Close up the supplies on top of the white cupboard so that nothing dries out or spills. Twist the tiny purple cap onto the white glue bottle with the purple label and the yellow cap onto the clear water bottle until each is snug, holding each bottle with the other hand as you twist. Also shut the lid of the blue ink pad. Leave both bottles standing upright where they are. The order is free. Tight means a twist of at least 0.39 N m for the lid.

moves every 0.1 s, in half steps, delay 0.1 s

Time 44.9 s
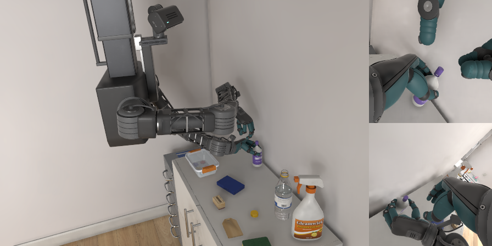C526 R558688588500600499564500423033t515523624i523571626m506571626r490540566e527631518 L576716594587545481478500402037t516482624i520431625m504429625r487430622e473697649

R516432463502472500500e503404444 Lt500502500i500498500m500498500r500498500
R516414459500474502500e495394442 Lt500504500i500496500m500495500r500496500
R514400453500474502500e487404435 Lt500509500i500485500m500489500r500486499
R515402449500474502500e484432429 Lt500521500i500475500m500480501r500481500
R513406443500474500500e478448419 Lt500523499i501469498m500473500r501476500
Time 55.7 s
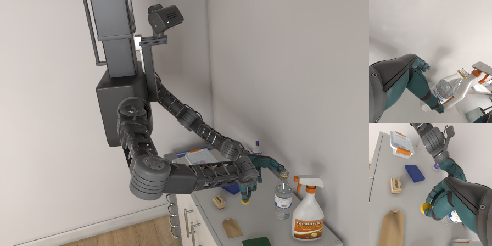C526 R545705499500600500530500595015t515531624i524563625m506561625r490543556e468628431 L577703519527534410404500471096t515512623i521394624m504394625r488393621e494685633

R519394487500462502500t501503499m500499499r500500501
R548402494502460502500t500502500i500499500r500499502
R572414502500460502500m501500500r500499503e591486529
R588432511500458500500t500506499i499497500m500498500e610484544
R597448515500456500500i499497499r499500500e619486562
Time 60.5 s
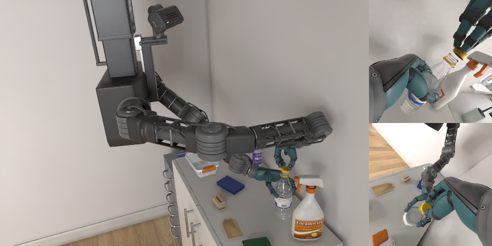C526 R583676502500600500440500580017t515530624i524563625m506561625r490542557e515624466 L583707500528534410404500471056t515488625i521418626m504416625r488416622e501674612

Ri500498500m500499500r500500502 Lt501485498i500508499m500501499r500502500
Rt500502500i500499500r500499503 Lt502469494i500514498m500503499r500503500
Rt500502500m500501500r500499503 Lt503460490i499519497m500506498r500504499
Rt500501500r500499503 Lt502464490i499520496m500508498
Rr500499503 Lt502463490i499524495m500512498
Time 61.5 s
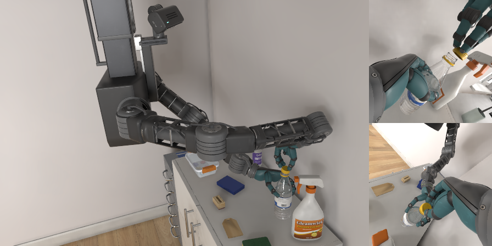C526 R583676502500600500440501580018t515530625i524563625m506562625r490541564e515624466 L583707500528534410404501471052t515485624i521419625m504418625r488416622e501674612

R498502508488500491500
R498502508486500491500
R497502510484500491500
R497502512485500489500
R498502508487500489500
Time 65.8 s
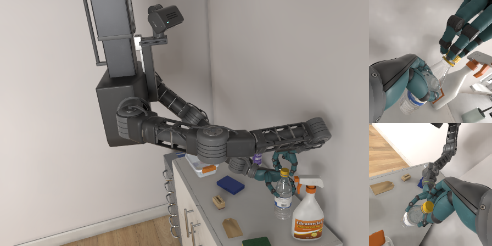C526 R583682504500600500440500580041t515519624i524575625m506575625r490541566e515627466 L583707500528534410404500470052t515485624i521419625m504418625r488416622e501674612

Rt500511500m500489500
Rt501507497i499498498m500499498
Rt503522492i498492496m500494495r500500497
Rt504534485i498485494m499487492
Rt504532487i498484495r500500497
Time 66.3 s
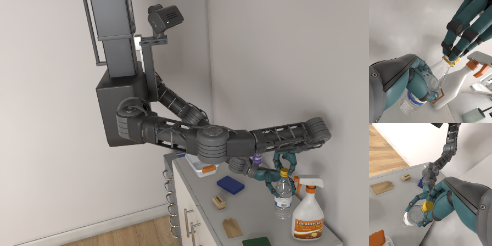C526 R583682504500600499440500580025t515527624i524567625m506567625r490541565e515627466 L583707500528534410404500470052t515485624i521420625m504418625r488416622e501674612

Rt504532487i497482495m500484494r500500497
Ri497482494m500484494
Rr500501497
Rr500501497
hold
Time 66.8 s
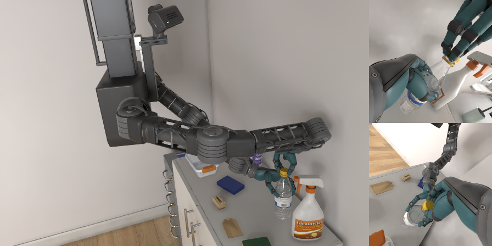C526 R583682504500600499440500580023t515528624i524566625m506566624r490541560e515627466 L583706500528534410404500470052t514485624i521420625m504418625r488416622e501674612

R500500500500518500500t504533486r500501497e489494483
R500500500500542500500
R500502500500566498500
R500502500502584498500e442498427
R498502500502594500500
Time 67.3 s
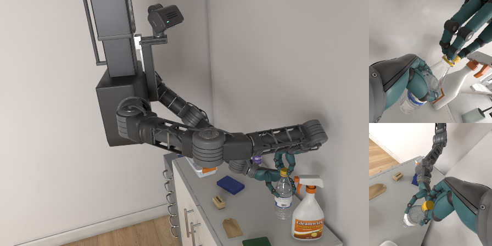C526 R583682504500600499463501593023t514528624i524566625m506566624r490542556e510627459 L583706500528534410404500470052t515485624i521420625m504418625r488416622e501674612

R498502500502596500500
R498502502500594498500e435484443
R500502502500592498500
R500502502502586500500
R500502502502580500500
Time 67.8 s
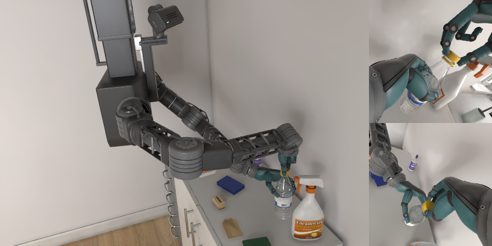C526 R583682504500600499538501592023t514528624i524566625m506566624r490542556e493623443 L583706500528534410404500471052t515485624i521420625m504418625r488416622e501674612

R500502502502576498500
R500504500500574500500e484482491
R500504500500572500500
R500504502500576500500e508514502
R500502500500584500500
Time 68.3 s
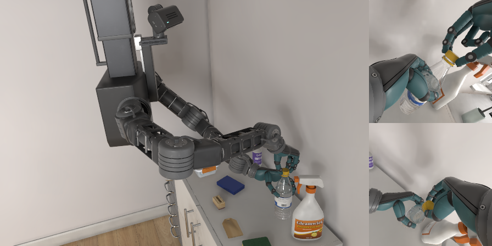C526 R583682504500600500592500540023t514528624i524565625m505566624r490542556e488620440 L583706500528534410404500471052t514485624i521419625m504418625r488416622e501674612

R500502500500592500500
R502502498498596500500
R502502500498592500500
R502502500498580500500
R500502498498558500500
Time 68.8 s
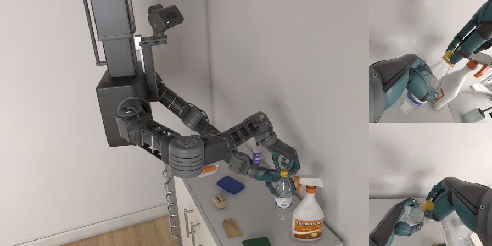C526 R583682504500600500593500462023t514528624i524565625m505566624r490542556e496623446 L583707500528534410404500471052t514485624i521419625m504418625r488416622e501674612

R500502498498532502500
hold
Rt506533486r500501500
R500500500500500500500
Rt504521493i498489497m500491497
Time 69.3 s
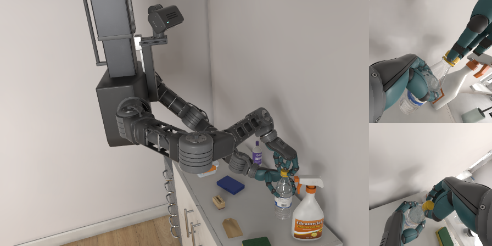C526 R583682504500600500579500439023t514528624i524565625m505566624r490543556e502623450 L583707500528534410404500471052t514485624i521419625m504418625r488416622e501674612

Rt500504499i500498499m500498499r500499500
Rt499498500i500502500m500502500
Rt499497500i500504500m500504500
Rt500492499i500508500m500508500r500499502
Rt501491500i500508500m500509500r500499505
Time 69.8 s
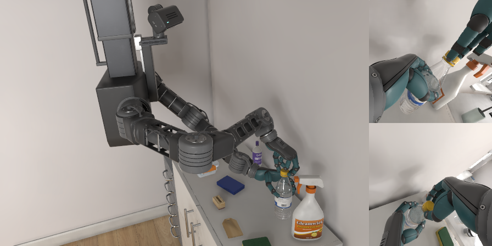C526 R583682504500600500579500439028t514525624i524568625m505568624r490542556e501623450 L583707500528534410404500471052t514485624i521419625m504418625r488416622e501674612

Rt501494500i500505500m501504500r500499505
Rt501498501m501501501r500499506
R500502500500490500500t501501501r500499505
R500502500500468500500
R500500500500442502500t500501500i499500501r500500502
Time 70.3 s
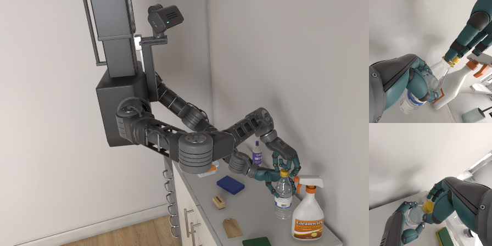C526 R583682504500600500581500441043t515517624i524575625m506576625r490540564e501623450 L583706500528534410404500471052t514485624i521420625m504418625r488416622e501674612

R498500500500420502500e450496459
R498500500500410500500
R500500500502408500500
R500500500502412500500
R500498500502418500500
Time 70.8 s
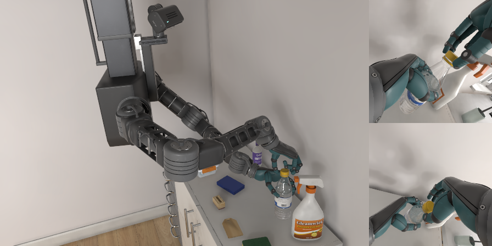C526 R583683504499600499600501506042t515518624i523575626m506575625r490540566e490623441 L583707500528534410404500470052t514485624i521420625m504418625r488416622e501674612

R500500500502424500500
R502500500502426500500e506502502
R502500500502426500500
R502498500500424500500
R500498500500416500500
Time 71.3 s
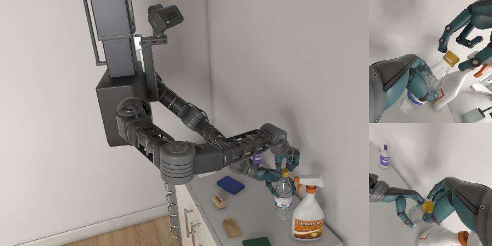C526 R583683503500600499577501564042t515518624i523575626m506575625r490540566e489624441 L583707500528534410404500470052t514485624i521420625m504418625r488416622e501674612

R500498500500408500500
R500500502500404500500
R500500502500404500500
R500500502500416502500
R500500500500432502500
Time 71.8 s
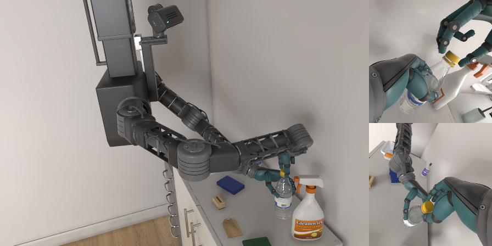C526 R583682504500600500508500600042t515518624i523575626m506575625r490540566e502629451 L583707500528534410404500470052t514485624i521420625m504418625r488416622e501674612

R500500500500458500500
R500500500498484500500
hold
R500500500 Lt502464490m502512498r500506499
R500500500500500500500t500505500i500494500m500495500
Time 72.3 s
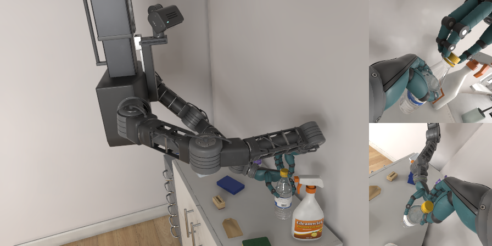C526 R583682504500600500467500594042t515518624i523575626m506575625r490540566e509630458 L583707500528534410404500470052t514485624i521420625m504418625r488416622e501674612

Rt500512500i500487500m500488500
Rt500512500i500486500m500488500
Rt500510500i500493500m500494500
Rt501505499i499494499m500497499
Rt502520494i498488496m499492496r500500498
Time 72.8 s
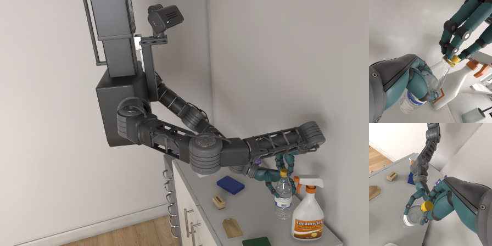C526 R583682504500600500467500594026t515525625i524566627m507565626r490540566e509630458 L583707500528534410404500470052t514485624i521420625m505418625r488416621e501674612

Rt504532487i497481493m499485493r500500497
Rt504537484i497479492m499483492
Rt505534486i497480492m500486493r500500497
Rt504526491i498484494m500490496r500500497
hold
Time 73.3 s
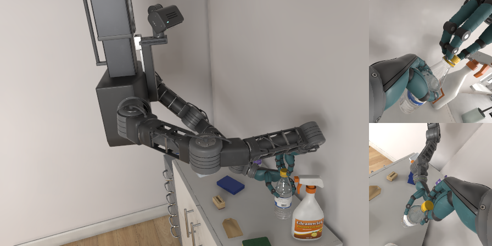C526 R583682504500600500467500594022t514527624i524565626m506564625r490540562e509630458 L583707500528534410404500470052t514485624i521420625m505418625r488416621e501674612

Rr500501497 Lt503464490m500511498
hold
hold
Rr500501498
hold
hold
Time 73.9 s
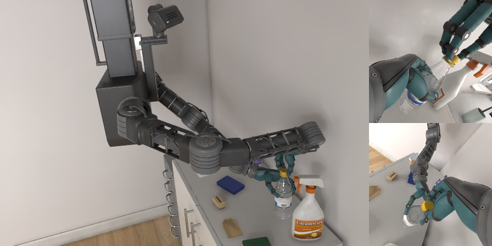C526 R583682504500600500467500594023t514527624i525565626m506564625r490542557e509630458 L583707500528534410404500470052t514485624i521420625m505418625r488416621e501674612

R500500498500526500500t504526491r500501499
R500500498500556500500
R498500496500580500500t506528490i496483494m499489495e441494439
R498502498500594500500t506531488i496481494m499487495
R498502498500598500500t507534486i496479493m499485494
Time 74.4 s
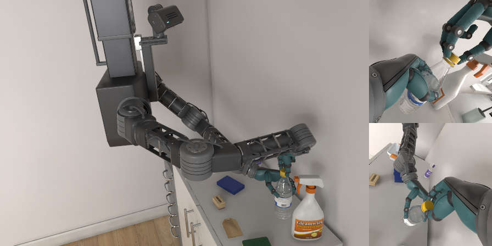C526 R583682503500600499509501600023t514527624i524565626m506564625r490543556e502630451 L583707500528534410404501471052t515485624i521420625m505418625r488416621e501674612

R498502498500596498500t507536484i497478492m500485493
R498502500500588498500e452478465
R498502500502582498500
R498502500502578500500
R498502500500576500500
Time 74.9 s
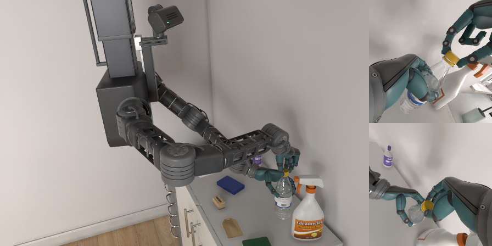C526 R583682503500600500578500562022t515528624i525566626m507564625r490543556e488626440 L583707500528534410404501471052t515485624i521420625m505418625r488416621e501674612

R498502502498576500500e498512500 Le500498498
R500502500498570498500
R500500500500556498500
R500500498500546500500t512535485m498483492
R500500498500542500500
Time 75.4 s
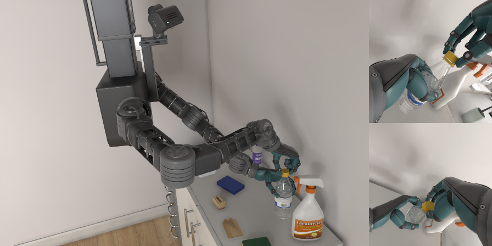C526 R583682503500600500600500509021t508528623i525563626m507566625r490543556e488627440 L583707500527534410404500471052t514485624i521420625m505418625r488416621e501674612

R500500500498540500500t516534485
R500500498498538500500 Lt504464490m500511498
R500500498500540500500t519534486i495482493
R500500498500540500500
R500500500498540502500t521534486m500483493
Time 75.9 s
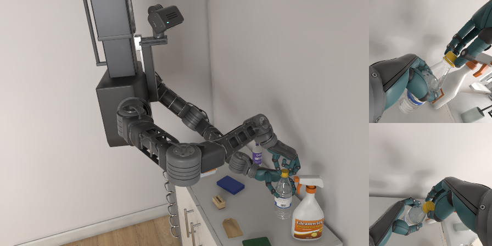C526 R583683503501600500597499474020t506529623i525562625m506565625r490543556e492628443 L582707500527534410404500472051t514485624i521420625m505418625r488416621e501674612

R500500500498540502500
R500500500500534500500t522534485m500486494
R498498500500520500500t523533486m499486494
hold
Rt523532486
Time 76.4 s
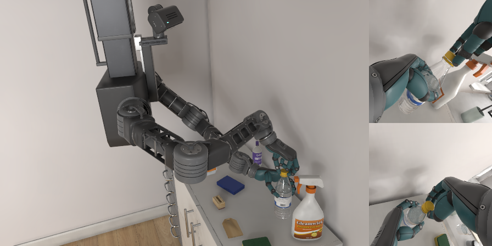C526 R583683503501600500587499451020t506529623i524563626m507564625r490543556e497629447 L582707500527534410404500472051t514485624i521420625m505418625r488415621e501674612

Lt506464490
R500500500500492502500t513518495i498489496m499492497
R500500500500470502500t501502500i500499500m500499500
R500500498500456502500t500498500i500502500m500502500
R500500498500456500500t500496500i499504500m500504500
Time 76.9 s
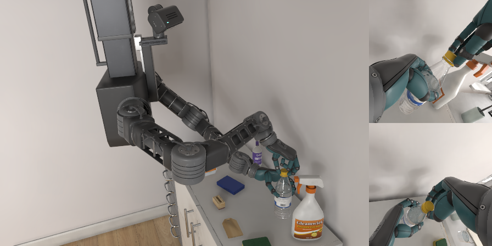C526 R583683503500600500594500465022t506527623i525564626m507564625r490543556e496629446 L583707500527534410404501471051t515485624i521420625m505418625r488416621e501674612

R500500500500466500500t502492500i500509500m500509500r500499502
R500500500500478500500t505488500i500514499m500513500r500499505
R500500500500488500500t506492501i499511499m500509500r500499505
R500500500t506496501i499504500r500499506
Rr500499505
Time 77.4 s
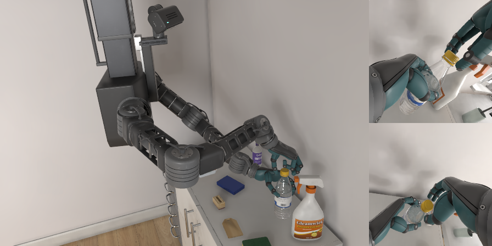C526 R583683503500600500599500487048t512516624i524579625m507577625r490542561e491629442 L583707500528534410404501471051t516485624i521420625m505418625r488416621e501674612

Rt502501500i500498500r500499504
Rt501501500
hold
hold
R500466500t501489500i500511500m499511500 Lt502479496i499513498m500506499r500504500
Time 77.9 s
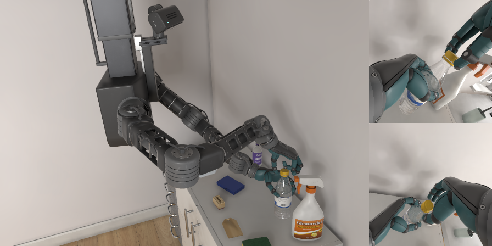C526 R583683503500600500599500487046t514516624i524577625m507577625r490541566e491629442 L583707500528534410404501470051t516485624i521420625m505418625r488416621e501674612

R494430500t500488500i500512500m499512500 Lt500498500i500501500m500501500r500501500
R476406501t500490500 Lt500502500i500498500m500498500r500498500
R456406504e479470485 Lt501503500i500496500m500496500r500496500
R444420505e471472484 Lt501510500i500491500m500491500r500491500
R444442503 Lt500522499i500480500m500480500r500483500
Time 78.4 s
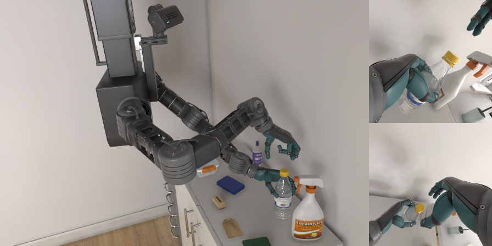C526 R576663503501600500599499487070t515504624i524589625m506589625r490541566e489624440 L583706500528534410404500471058t515489624i521417625m504415625r488413621e501674612

R464472502 Lt500522499i500481500m500480500r500482500
R486490501 L498500506i500489499
L492494530t500505499i500495499
L483488557
L476480583e509516603
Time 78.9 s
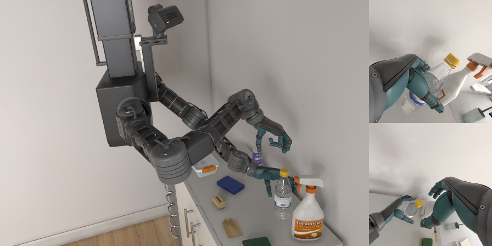C526 R570658503500600499599500487070t515504624i524589625m506589625r490541566e484621438 L581706504528534410404500470096t515512623i521396625m504394625r487394621e501675615

L471470591e508506613
R502500500 L476462579e505498598
L481464559e504494574
L490476532e502494540
hold
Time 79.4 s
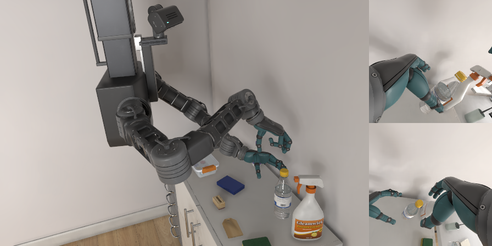C526 R570658504500600500599500487070t515504624i524589625m506589625r490541566e485622438 L575698523528534410405500470096t515512623i521396625m504394625r487393621e502676640

hold
hold
hold
hold
hold
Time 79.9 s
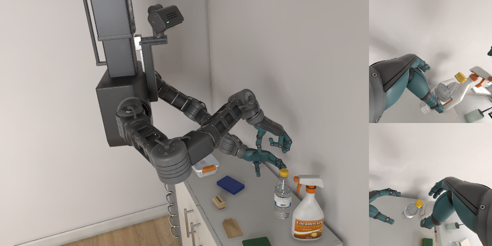C526 R570658504500600500599500487070t515504624i524589625m506589625r490541566e485621438 L575697524528534410404500470096t515512623i521396625m504394625r487393621e502676642

hold
hold
hold
hold
hold
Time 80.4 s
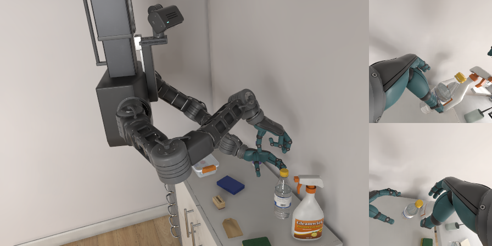C526 R570658504500600500599500487070t515504624i524589625m506589625r490541566e485621438 L575697524528534410404500470096t515512623i521396625m504394625r487393621e502676642

done
